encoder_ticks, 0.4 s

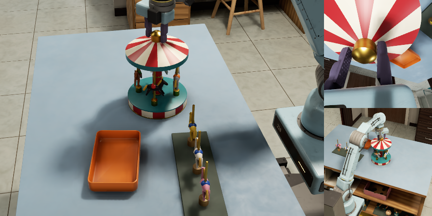R joints 20 24 17 76 -36 97 -74, 577 -79 1049, 0 0 -100, -66 75 0, 42. Torso joints 388. Camera 749 939 1622, -13 -77 -62, -99 17 0
2271,2322,2238,2915,1636,3149,1207,42,388

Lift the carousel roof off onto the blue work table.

2187,2345,2127,2866,1668,3176,1715,42,388
